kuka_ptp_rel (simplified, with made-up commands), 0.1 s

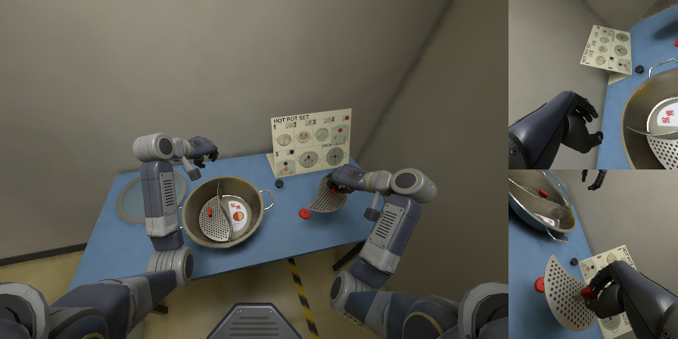R joints 20 23 11 104 39 -98 -70, 497 -289 981, 33 -8 -94, 63 76 16, 10, tips 15 34 124, 21 59 125, 4 59 126, -12 53 122, -27 55 109. L joints 0 35 6 99 20 -90 -46, 577 169 1032, 32 10 -94, -71 68 -17, 26, tips 15 -26 124, 21 -68 125, 4 -68 125, -13 -68 122, -27 -70 110. Torso joints 629. Base. Head 0 47. Camera 114 -1 1490, 68 0 -73, 0 -100 0

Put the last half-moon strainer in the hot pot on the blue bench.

R: PTP_REL {A1 -1.91, A2 0.98, A3 -1.45, A4 0.27, A5 1.16, A6 -1.29, A7 0.71}
R: GRIP(0.0)
L: GRIP(26.5)
